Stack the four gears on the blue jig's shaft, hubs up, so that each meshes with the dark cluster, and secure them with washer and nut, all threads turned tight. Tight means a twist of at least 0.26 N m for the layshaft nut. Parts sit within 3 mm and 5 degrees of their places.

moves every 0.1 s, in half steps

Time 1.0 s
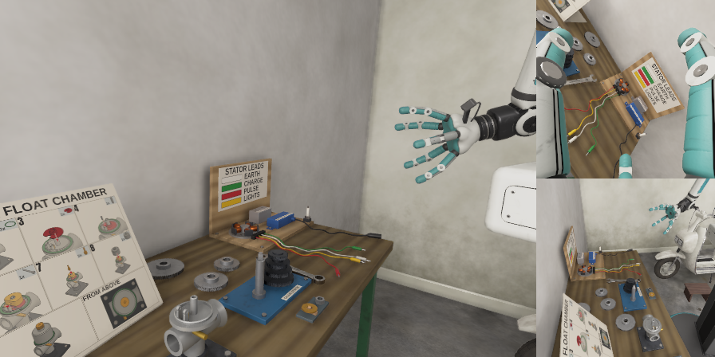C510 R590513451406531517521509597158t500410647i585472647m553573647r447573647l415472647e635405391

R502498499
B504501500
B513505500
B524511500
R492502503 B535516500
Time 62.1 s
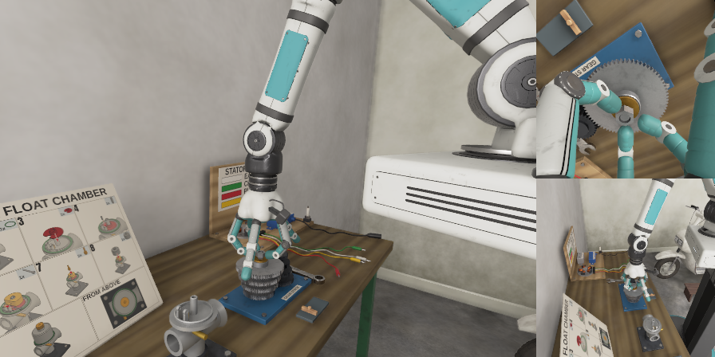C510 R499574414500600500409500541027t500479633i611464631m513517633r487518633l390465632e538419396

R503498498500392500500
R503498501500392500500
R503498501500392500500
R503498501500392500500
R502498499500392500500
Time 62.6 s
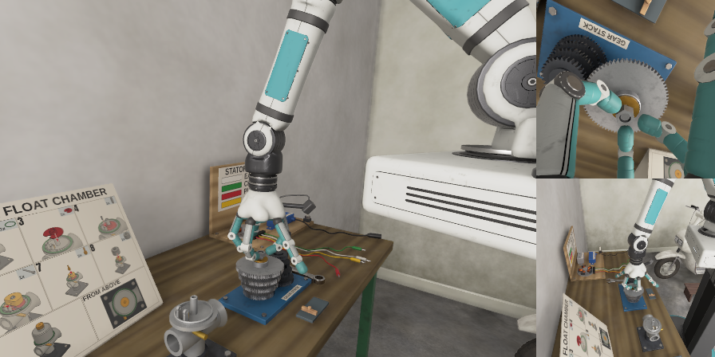C510 R499574414500600500416500446027t500479633i611464631m513517633r487518633l390465632e538419396

R502498499500392500500
R504498499500392500500
R504498499498392501500
R503498501498392501500
R503498501500392500500
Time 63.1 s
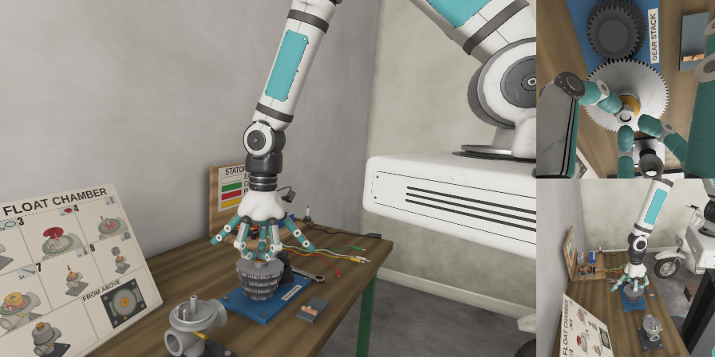C510 R499574414500600499500499400027t500479633i611464631m513517633r487518633l390465632e539419396

R503498501501392502500
R502498499501392502500t500503500i502499498m498497500r502497500l497499497
R503498498500392500500t500505500m497496500r503496500
R504498499500408500500t500505500m497496500r503496500
R503498501500450500500t500505500m497496500r503496500
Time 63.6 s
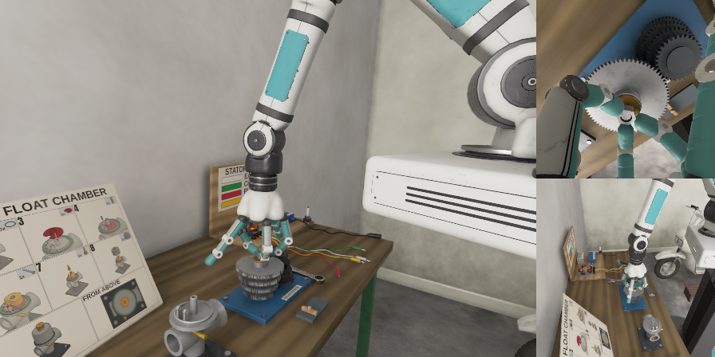C510 R499574414500600500578500438018t500484633i611464631m510514633r490514633l390465632e538419396

Rt500501500m500499500r503496500
Rt500499499r503496499
Rt500503498m498496497r501498498l498499498
R503500501500516500500t500506496i498501501m496494496r502497496l501500500
R503498501500556500500t500509495i495502504m495493495r503495495l504501503
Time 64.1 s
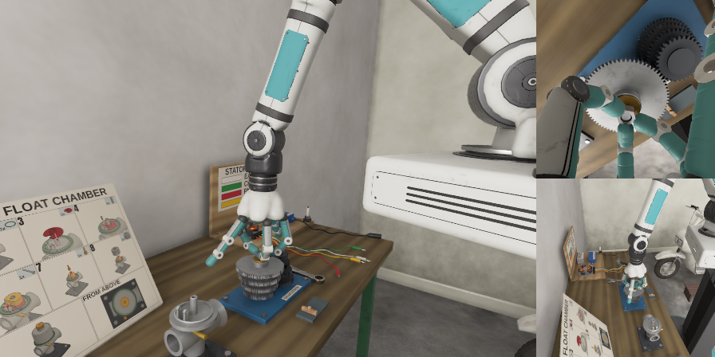C510 R499574414501600500574500432015t500485632i609464633m509513633r491512632l392465633e538419396

R503498501500592500500t500505497i493503506m497495496r502497497l506502505
R503498501501606502500t500506496i495502504r503496497l505501504
R503498501501608502500i497501502m496494495l503501502
R504498499500608500500t500507495m496493495r503495496
R504498499500608500500l501500501
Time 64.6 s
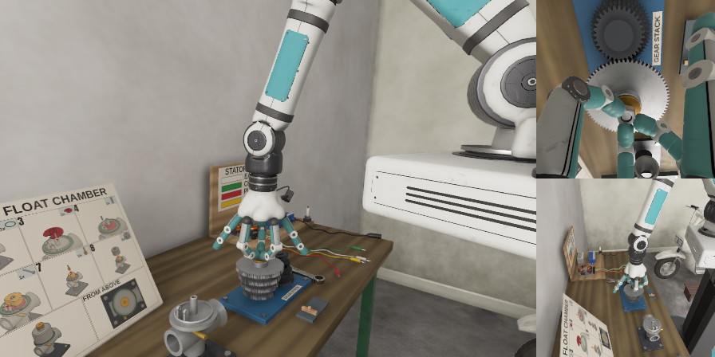C510 R499574414500600500486500401014t500485633i598469642m509513633r491512632l400467639e539419396

R503498498500608500500i502499499l503501502
R503498498498608501500l504501502
R503498498498608501500
R503498498500608500500r504496496l502501501
R503498498500608500500l504501502
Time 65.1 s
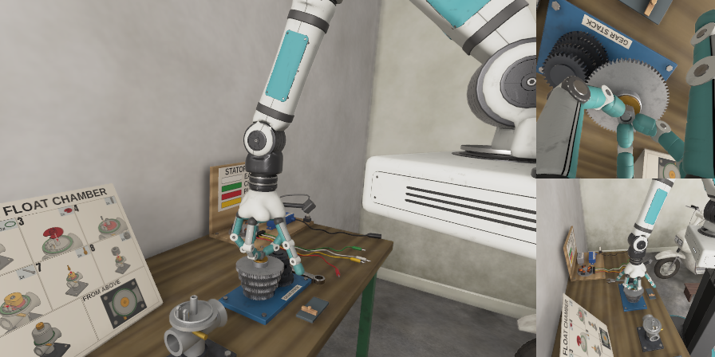C510 R499574414500600500409500458014t500485633i600468640m509513633r491512632l404469642e539419396

R503498498500608500500l505502503
R503498498500608500500
R503498498500608500500
R503498498500608500500
R502498496500608500500
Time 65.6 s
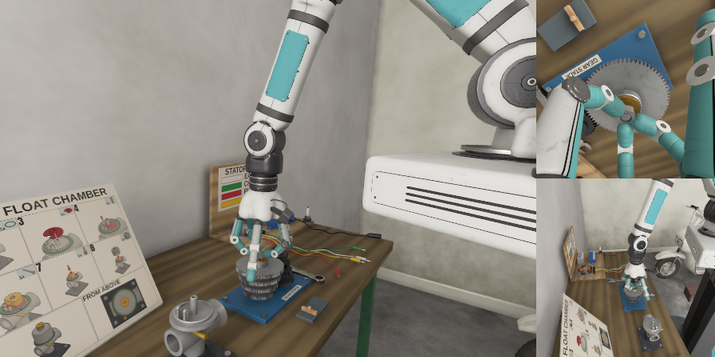C510 R499574414500600500415500553014t500485633i600468640m509513633r491512632l409470645e539419396

R501498497500608500500
R502498499500608500500
R502498499501608502500
R501498497501608502500
R501498497500608500500
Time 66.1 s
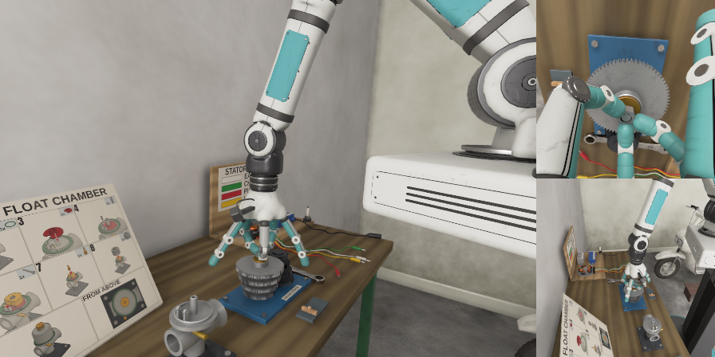C510 R499574414500600500498500600015t500485632i600468640m509514633r491513632l409470645e538419396

R502498499500608500500
R502498499500608500500
R502498499501608502500
R500498500501608502500
R500498500500606500500
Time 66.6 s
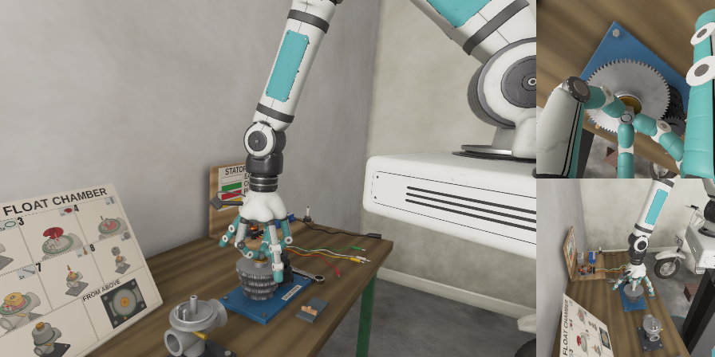C510 R499574414500600500583500556015t500485632i600468640m509514633r491513632l409470645e538419396

R502498499500608500500t500505496i499500500m497495497r503496497
R502498499500608500500t500502499i499500500m499498499r501499499
R502498499500602500500t500499500i501500500m500501500r500501500
R503498501500568500500i501500500r499501500
R503498501500528500500t500499500m500501500
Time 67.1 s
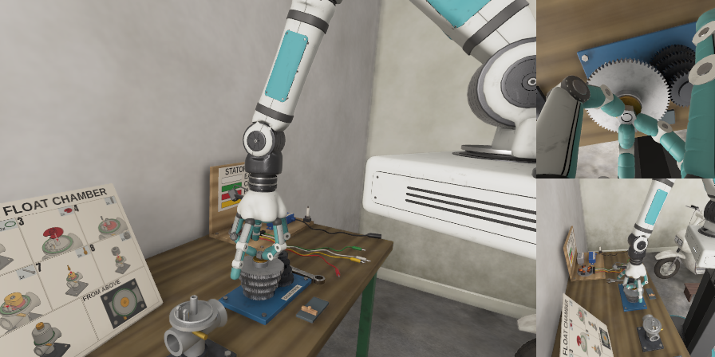C510 R499574414500600500598500480017t500484633i600467640m510515633r491514633l409470645e538419396

Rt500499500r499501500
Rt500497500m502502500r498502500
Rt500495499m503503499r497503500
Ri501500499l499500499
R503500501501496502500t500498500i505498496m501501500l489496493
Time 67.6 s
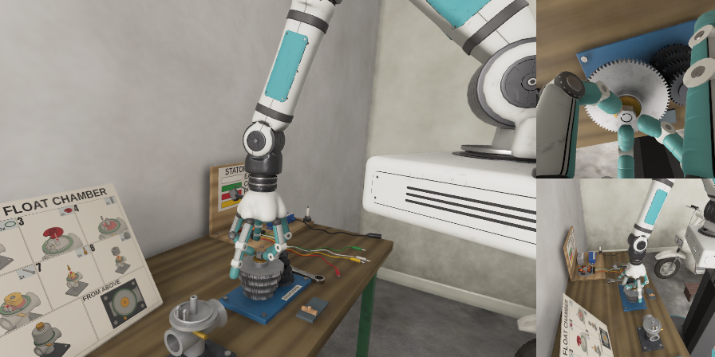C510 R499574414500600500598500480025t500479632i599468641m512518633r488517632l408470644e538419396

R503500501501464502500i508497493l487496492
R502498499500422500500i509497493m500499500l487496492
R502496499500398500500l488496491
R503498501500392500500i511497491l491497493
R504498499500392500500i508497493
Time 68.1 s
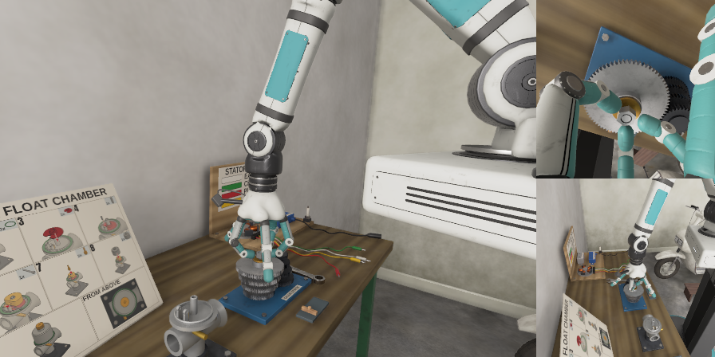C510 R499574414500600500584500554026t500479633i608465634m513517633r488517633l390464632e538419396

R503498501500392500500i507498494l497499497
R502498499500392500500l497499497
R503498501500392500500
R504498499500392500500l497499497
R503498501500392500500
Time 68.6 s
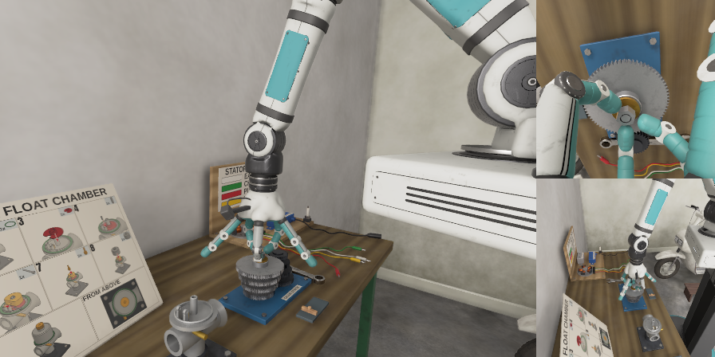C510 R499574414500600500501500600026t500479633i612464630m513517633r488517633l389464631e538419396

R502498499500392500500
R502498499500392500500
R503498501500392500500
R503498501500394500500
R503498501500394500500
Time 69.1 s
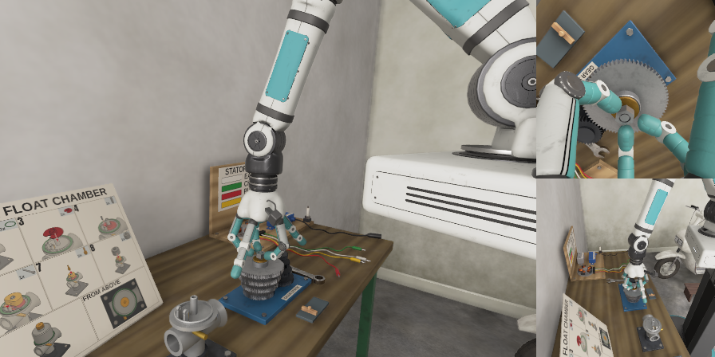C510 R499574414500600500417500556026t500479633i612464630m513517633r488517633l389464631e538419396

R503498498500392500500
R503498498500392500500
R503498501500392500500
R503498501500392500500
R503500501500392500500
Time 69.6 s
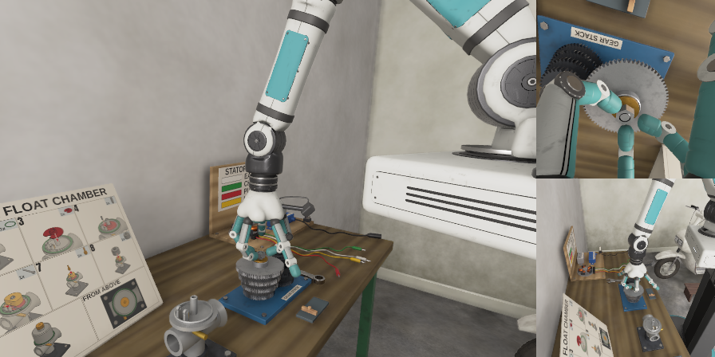C510 R499574414500600500408500461026t500479633i612464630m513517633r488517633l389464631e538419396

R503500501500392500500
R503498501500392500500
R502498499500392500500
R503498498500392500500
R504498499500392500500
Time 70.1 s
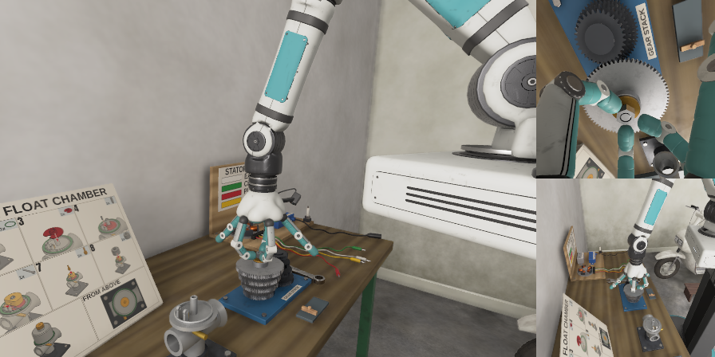C510 R499574414500600500483500401026t500479633i612464630m513517633r488517633l389464631e538419396

R503498501500392500500
R503498501501392502500
R502498499501392502500t500503500m498497500r502497500l498499498
R503498498500392500500t500505500m497496500r503496500
R503498501500412500500t500505500m497496500r503496500
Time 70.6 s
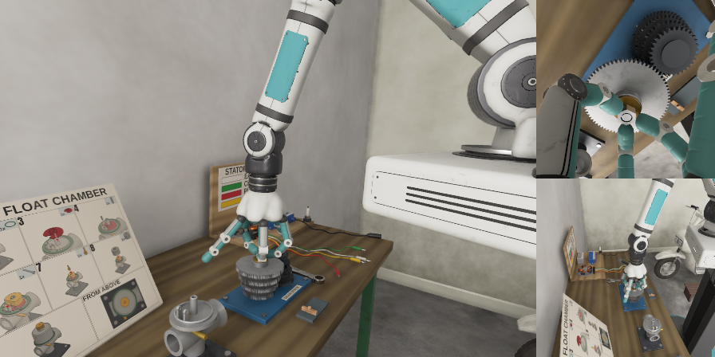C510 R499574414500600500573500431019t500483633i612464630m511514633r490514633l388464630e538419396

R503498501500454500500t500505500m497496500r503496500
Rt500499500m499499500r501498500
Rt500502498i500499500m498498498r501498498l501500500
Rt500505495i497501502m497496495r503496495l503501503
R503498501500520500500t500508494i494502505m496494494r504495494l506502505
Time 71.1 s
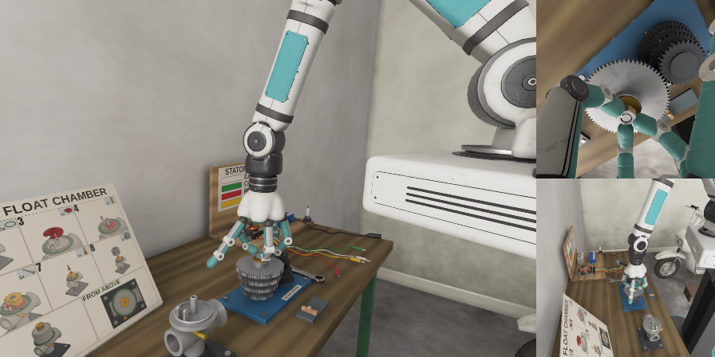C510 R499574414500600500579500439015t500484632i610464632m509513632r491513632l391464632e538419396

R503498501500562500500t500507495i494502505l507502506
R502498499500594500500i494502505m496495496r504495496l507502505
R502496499500606500500i494502505l506502505
R502496499500608500500i494502504l505502504
R503498498501608502500i494502504r503494497l505502504
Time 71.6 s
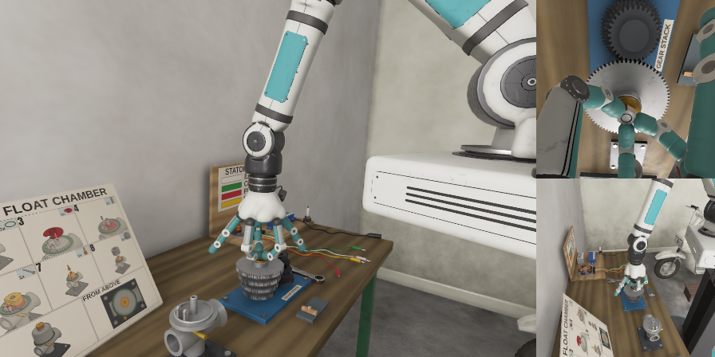C510 R499574414500600500504500400015t500485632i601467639m510512632r492513632l399467639e538419396

R504498499501608502500i494502504l502501501
R503498498500608500500i493502504
R503498498500608500500
R503498498500608500500
R503498498500608500500i496501502r503495496
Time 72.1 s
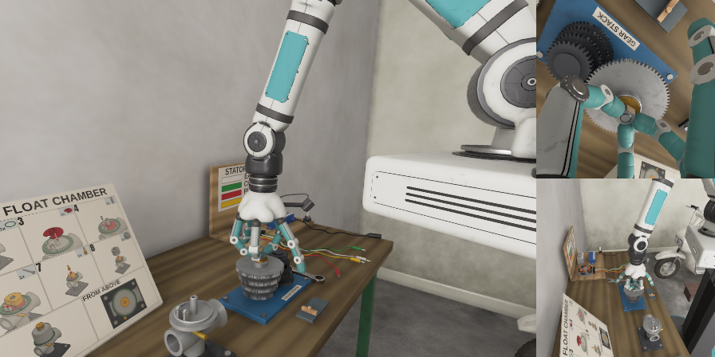C510 R499574414500600500419500442014t500484632i594469643m509512632r491512632l405469643e538419396

R502498499498608501500
R502498499498608501500i496501502
R503498498500608500500
R503498498500608500500
R502498499500608500500
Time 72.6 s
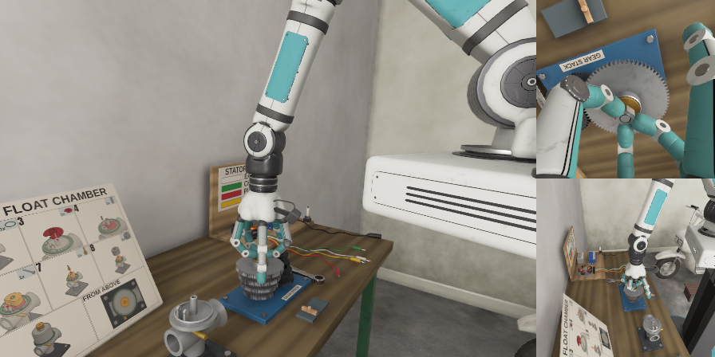C510 R499575414500600500407500536015t500484632i590471645m509512632r491513632l405469643e538419396

R502498499500608500500
R502498499500608500500
R502498499500608500500
R502498499500608500500
R502498499501608502500
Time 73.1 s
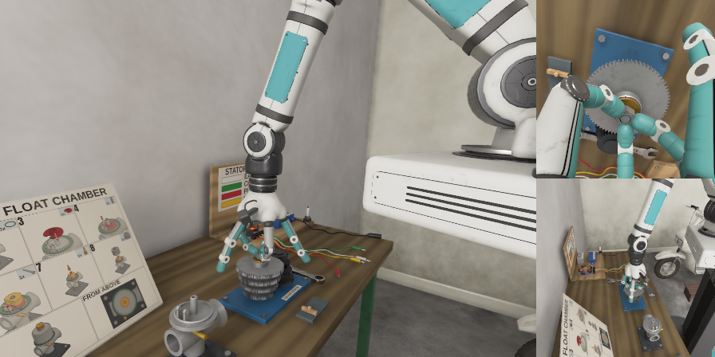C510 R499575414500600500480500598015t500485632i589471645m509512632r491513632l405469643e538419396

R502498499501608502500
R502498499500608500500
R502498499500608500500m497496497r504494495
R502498499500608500500
R502498499500608500500
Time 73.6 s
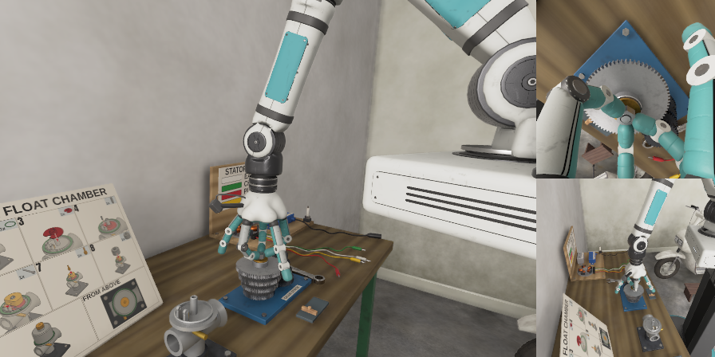C510 R499575414500600500571500570015t500485632i589471645m509512632r491513632l405469643e538419396

R502498499500608500500
R502498499501608502500t500504497m497497497r503495496l497499498
R502498499501608502500t500501499m499499499r501498499l499500499
R502498499500602500500t500499500m500501500r499500500l499500500
R502498499500564500500r499501500
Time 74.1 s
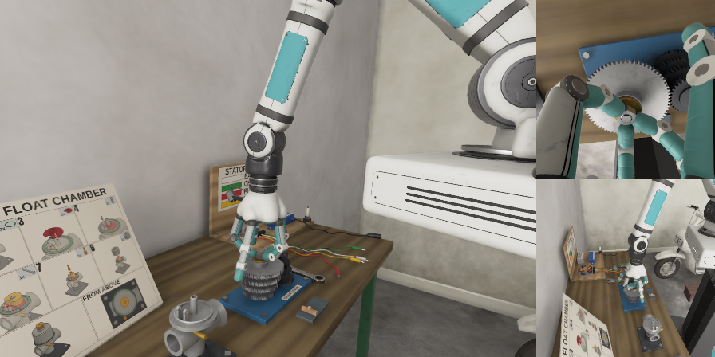C510 R499575414500600500599500484017t500484632i589471645m510513633r491514633l406470644e538419396

R502498499500524500500t500499500m500501500l498499499
Rt500499500r499501500
R503498501t500496500i504499498m502503499r498503500l497499498
Rm502504499r497503500l497499498
Rr498502500
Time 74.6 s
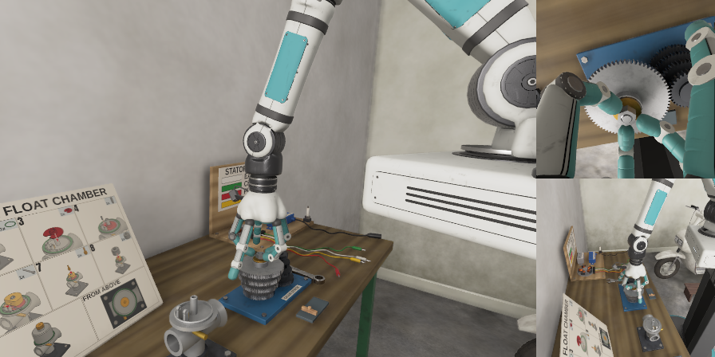C510 R499575414500600500598500480024t500480632i592470644m512517632r488517632l404469643e538419396

R504498499500476500500i511497494m501501500l491497493
R504498499500434500500i513496492l492497494
R502498499500404500500i512496492l488496491
R502498499500394500500i507498494
R503498501500392500500i506498495l493498494
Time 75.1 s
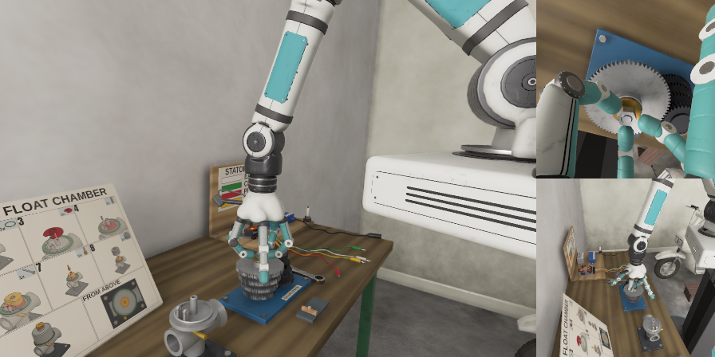C510 R499575414500600500588500548026t500480632i606466635m513517632r488517633l394465635e538419396

R504498499500392500500l496499497
R503498501500392500500l496499497
R503498501498392501500i504499496
R503498501498392501500i504499496l496499496
R503498501500392500500l496499496
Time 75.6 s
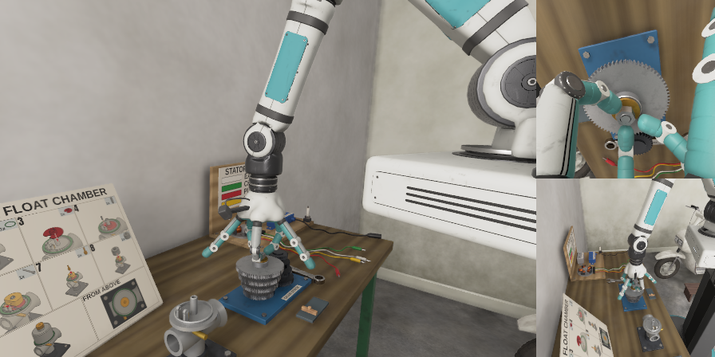C510 R499575414500600500507500600026t500480632i609465632m513517632r488517633l390464632e538419396

R502498499500392500500i502499498l497499497
R502498499500392500500
R504498499500392500500i503499497
R504498499500392500500
R502498499500394500500
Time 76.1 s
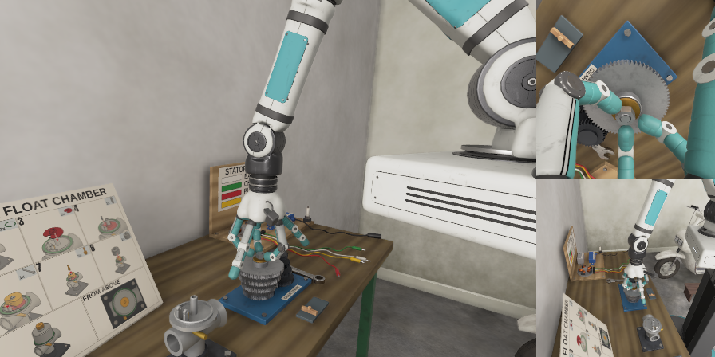C510 R499575414500600500420500560026t500480632i609465632m513517632r488517633l388464629e538419396

R502498499498394501500
R503498501498392501500
R503498501500392500500
R503498501501392502500
R502498499500392500500
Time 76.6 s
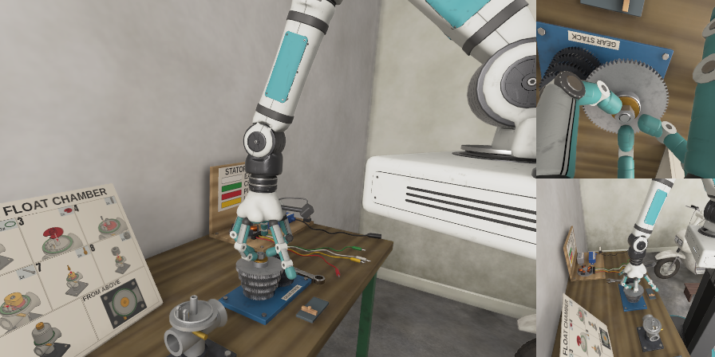C510 R499575414500600500406500466026t500480632i609465632m513517632r488517633l388464629e538419396

R504498499500392500500
R503498501500392500500
R503498501500392500500
R502498499500392500500
R503500498501392502500
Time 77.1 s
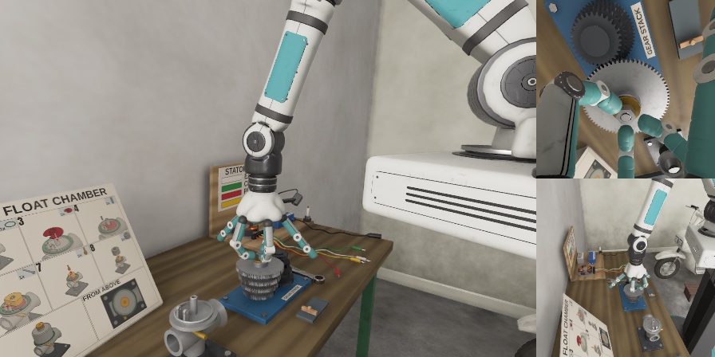C510 R499575414500600500477500403026t500480632i609465632m513517632r488517633l388464629e538419396

R504498499501392502500
R503498501500392500500
R503498501500394500500t500502500m499499500r501498500
R502498499500394500500t500504500m497497500r503496500
R502498499500402500500
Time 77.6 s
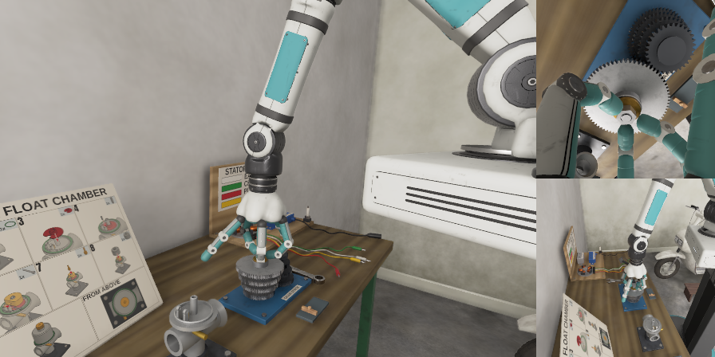C510 R499575414500600500568500427021t500482632i609465632m511515632r489515633l388464629e538419396

R503498501500440500500t500504501m497497501r503496500
Rt500504501m497496501r503496500
Rt500504500m501500500r503496500
Rt500501498m499498498r501498498
R503500501500510500500t500504496i501499499m498496496r502497496l504501503
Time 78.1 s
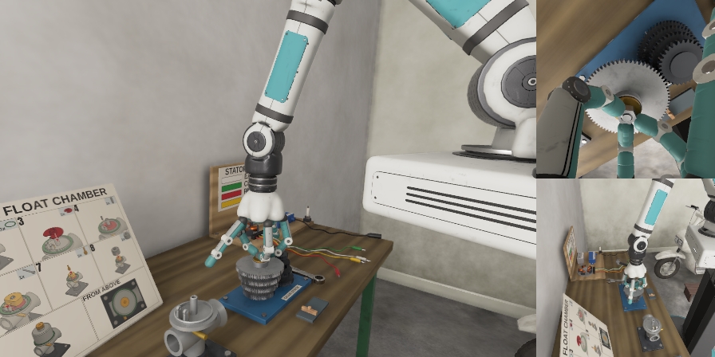C510 R499574414500600500579500439016t500485633i609465632m510514633r491512633l388464629e538419396

R503500501500548500500t500506494i498501502m496493495r504495494l506502505
R503498501500586500500t500505497i495502504m497496497r503496497l506502505
R504498499500604500500t500505497i493502505m497496497l506502505
R504498499501608502500t500506496i494502505m497495497r503495497l506502505
R503498498501608502500t500507495i494502504m496494496r503495496l506502504
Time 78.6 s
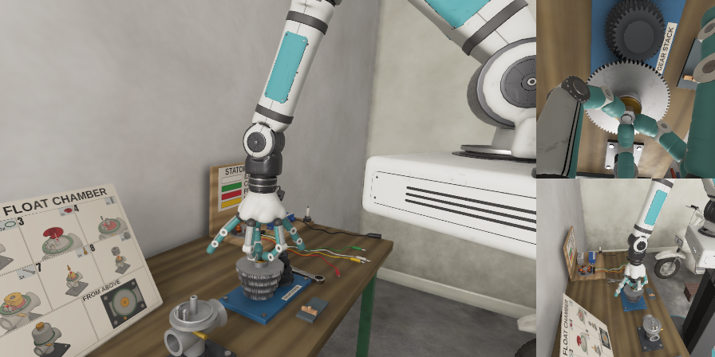C510 R499575414500600500510500400015t500485632i603467638m509514632r492512632l396467637e538419396

R503498498498608501500i494502504l506502504
R503498498498608501500i496501503l507502504
R503498498500608500500i495501503l507502504
R503498498500608500500i497501502l507502504
R503498498500608500500i499500500m497495496l506502503
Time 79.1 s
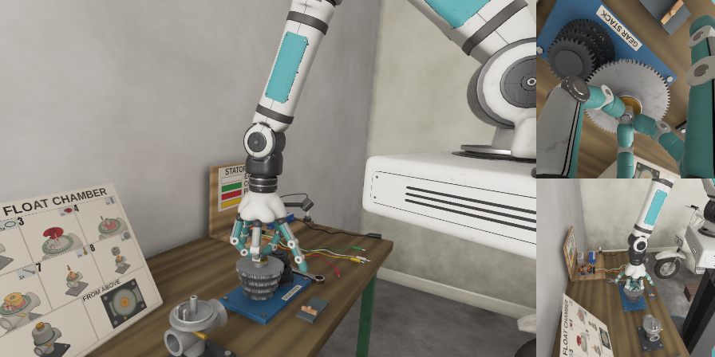C510 R499575414500600500422500438014t500485633i596469643m509513632r491512632l406469643e538419396

R503498498500608500500i499500500l505502503
R503498498500608500500
R503498498500608500500i497501502l503501501
R501498497500608500500i496501502
R501498497500608500500
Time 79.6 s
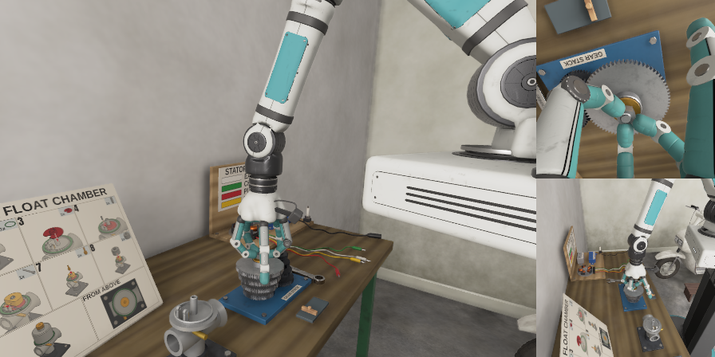C510 R499575414501600500405500531014t500485632i592470644m509513632r491512632l412471645e538419396

R501498497501608502500i499501500
R501498497501608502500i499501500m498494496
R502498499500606500500i498501501r505495495
R502498499498606501500
R501498497501608502500
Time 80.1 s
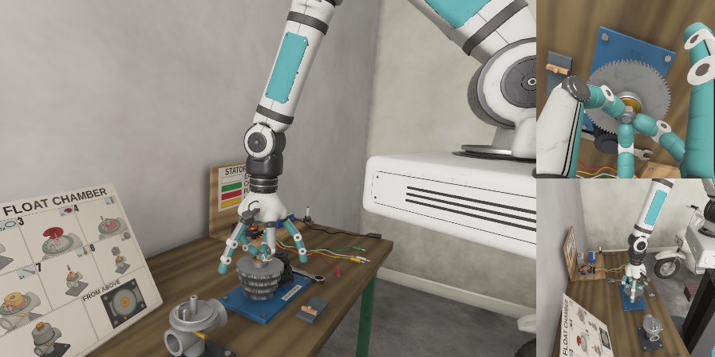C510 R499575414500600500474500597015t500485632i590471645m509514632r492512632l412471645e538419397

R499498498501608502500
R500498500500608500500
R500498500500608500500
R500498500500608500500
R500498500501608502500
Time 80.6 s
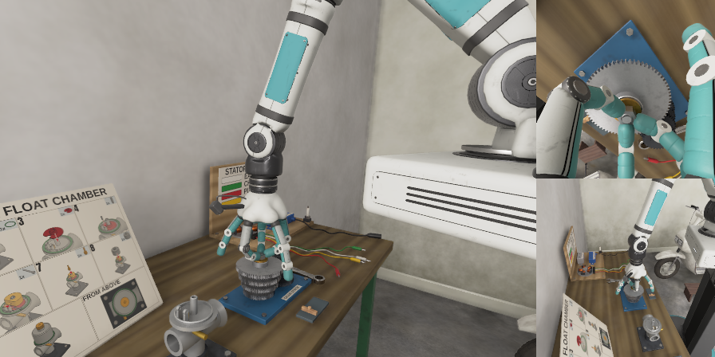C510 R499575414500600500567500575015t500485632i589471645m510514632r492512632l412471645e538420396

R500498500501608502500
R500498500500608500500t500506496m497495497r503495497
R501498502500608500500t500502498m499498498r501498498
R503498501500606500500t500499500m499500500r499500500
R503498501500576500500m501500500
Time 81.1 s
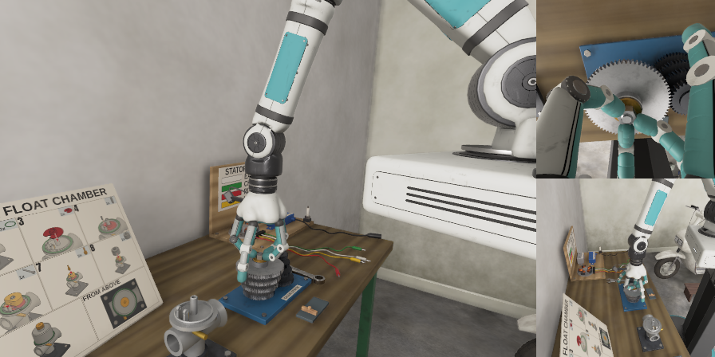C510 R499575414500600500599500488016t500484632i589471645m510514633r491513633l412471645e538420396

R503498501500534500500t500499500m501501500r500501500
Rt500499500r499501500
Rt500497500i504499498m502502500r498502500l496499498
Rt500495500m502503500r497504500
Ri506498497r498503500l494498497
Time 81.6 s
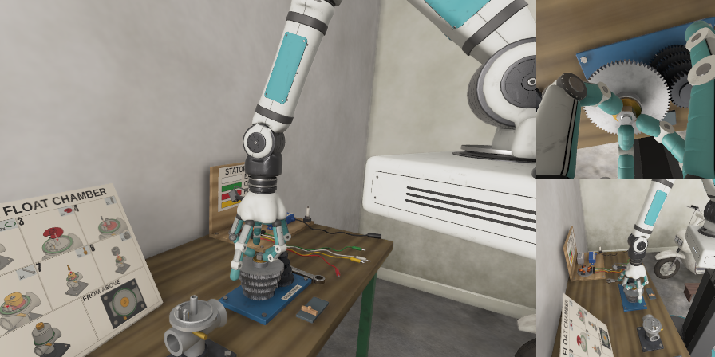C510 R499575414500600500598500480024t500480633i592470644m512516633r489516633l409471643e538420396

R503498498500490500500t500498500i512496492m501501500l487496493
R502498499500452500500i513496492r499500500l487496493
R503498501500414500500i513496491l486495490
R503498501500394500500i510497492l490496492
R504498499500392500500l492497494
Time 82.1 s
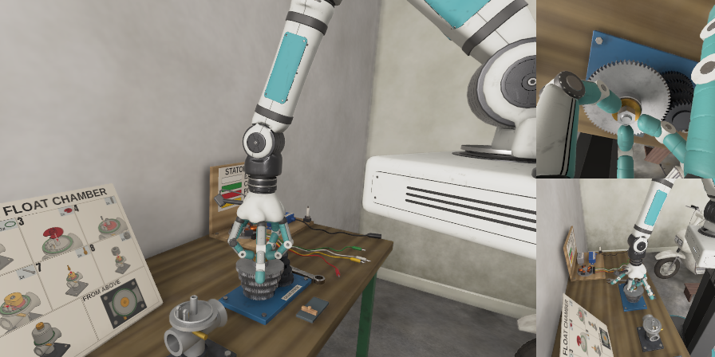C510 R499575414501600500591499542026t500479633i608465634m512517633r488517633l391464632e538420396

R504498499498392501500
R503498501498392501500i502499498
R503498501500392500500
R502498499500392500500l498500498
R502498499500392500500
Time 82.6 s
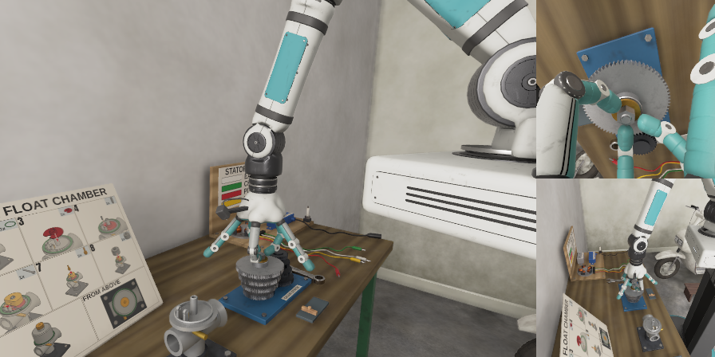C510 R499575414500600500514500599026t500479633i607465634m512517633r488517633l389464631e538419396

R503498501500392500500i504499497
R503498501500392500500l497499497
R503498501498392501500
R502498499498392501500i503499497
R502498499500392500500
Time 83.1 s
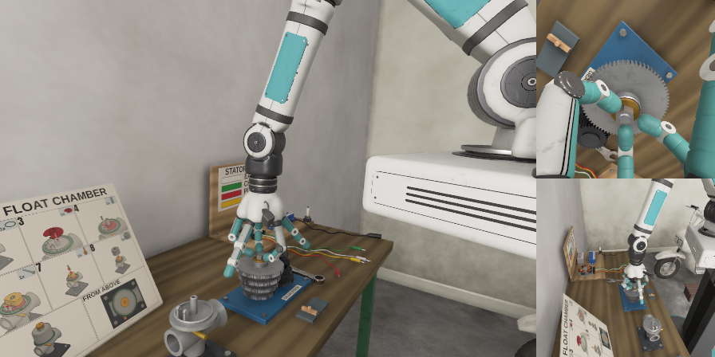C510 R499575414500600500425500566026t500479633i611464631m512517633r488517633l388464630e538419397

R503498501500390500500
R504500499500390500500
R504500499500392500500
R503498498500392500500t500502500m499498500r502498500l499499499
R502498499500392500500t500505500m497496500r503496500
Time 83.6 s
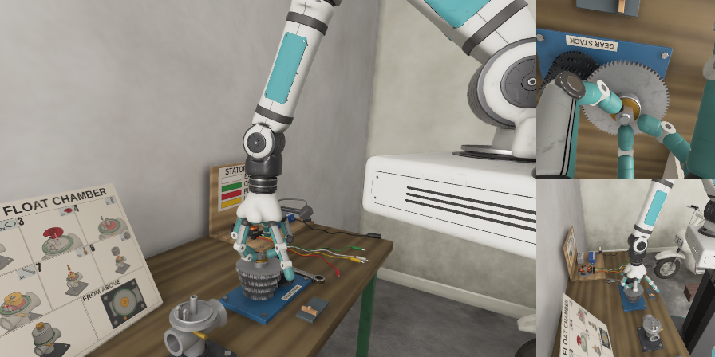C510 R499575414500600500404500472024t500480633i613464629m512516633r488516633l388464630e538420396

R503498501501402502500t500505500r503496500
R503498501501440502500t500505500m497496500r503496500l499500499
Rt500499500m497496500r503495500
R500498500500498500500m497496499r500500499
Rt500502499m499499499r501498498
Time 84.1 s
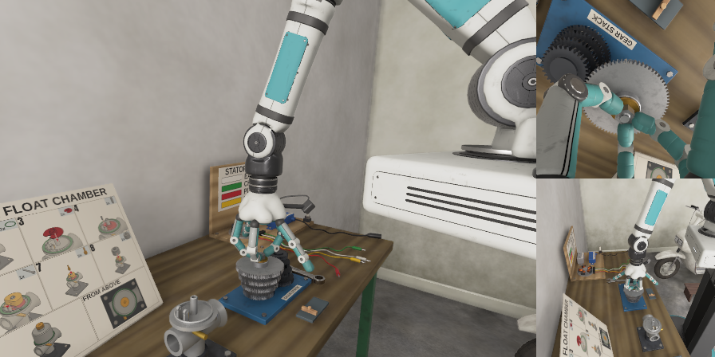C510 R499575414500600500421500439016t500482633i613464629m509511633r491512633l389464631e538419396

R503498501500510500500t500512493i497501503m495494494r505493493l501500500
R503498501500548500500t500518487i494502505m492490489r509488489l503501503
R503498501500588500500t500520483m489486486r511485486l506502505
R502498499500606500500t500518485i494502505m490488488r509485487l506502505
R502498499500608500500t500519483i494502505m490486486r510484485l506502505
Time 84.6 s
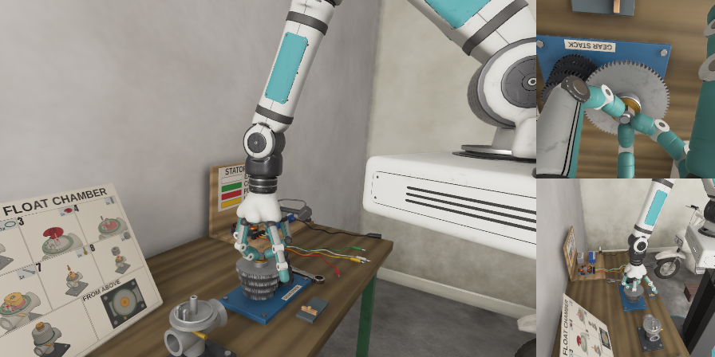C510 R499575414500600500400500498014t500485633i606466635m508511632r491513633l395466637e538420396

R502498499498608501500t500520482i494502505m490486485r511483484l505502504
R503498501499608503500i494502504
R503498501501608502500i494502504
R502498499500608500500i495501503
R502498499500610500500i495502503
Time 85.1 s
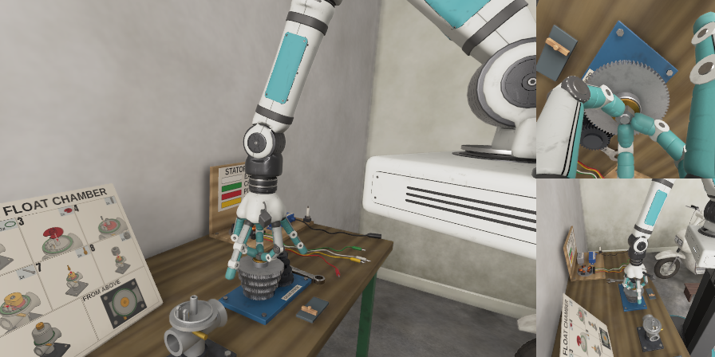C510 R499575414500600500444500583014t500485633i597468641m508511632r491513633l400468640e538420396

R503498501500610500500
R504498499500608500500i496501502l501500500
R503498498500608500500
R503498498501608502500i497501501
R505498497501608502500i497501501l504501502
